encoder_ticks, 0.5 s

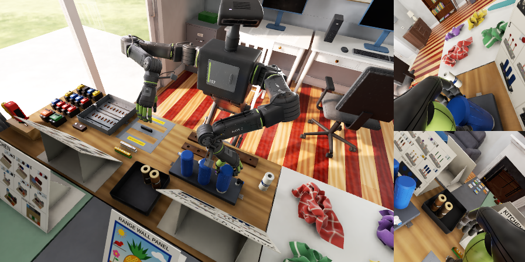R joints 104 65 -92 129 -108 70 -127, 431 -206 266, 0 -1 -100, 96 27 0, 56, tips 15 11 124, 21 82 126, 4 83 125, -12 83 122, -28 85 109. L joints 105 22 -118 82 98 -106 165, 493 210 181, 1 0 -100, 36 -93 0, 51, tips 15 -14 124, 21 -79 125, 4 -80 125, -12 -73 121, -28 -76 109. Torso joints 365. Base. Camera 964 272 891, -63 -28 -72, -46 89 5
3228,2791,996,3518,815,2850,598,56,15,11,124,21,82,126,4,83,125,-12,83,122,-28,85,109,3241,2296,701,2980,3164,846,3926,51,15,-14,124,21,-79,125,4,-80,125,-12,-73,121,-28,-76,109,365,0,0,2048

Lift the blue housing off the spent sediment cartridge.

3203,2581,989,3466,761,2861,715,58,15,10,124,21,83,126,4,84,125,-12,84,122,-28,86,109,3423,2265,628,2955,3305,808,3838,36,16,-53,113,20,-57,120,5,-68,122,-13,-70,121,-28,-76,109,366,0,0,2048
